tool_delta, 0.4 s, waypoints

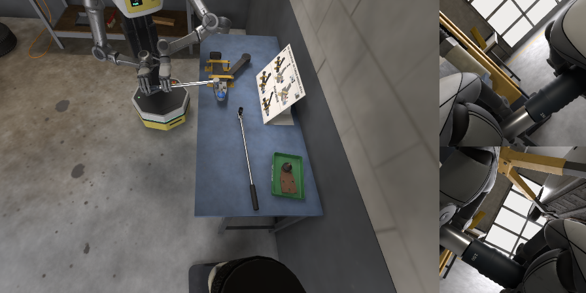R -367 958 919, 17 70 -69, -6 -69 -72, 4, tips 17 41 134, 25 62 136, 6 61 135, -11 61 131. L -262 951 939, 12 96 -25, -2 26 97, 6, tips 17 -39 134, 25 -61 135, 7 -62 136, -11 -62 131. Base. Camera 1025, 6 87 50, 100 -7 0

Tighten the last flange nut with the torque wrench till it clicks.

R501501500500500500496t503518494i498486494m500500500r500500501 L499501500500500500499t500500501i500502499 B503486510
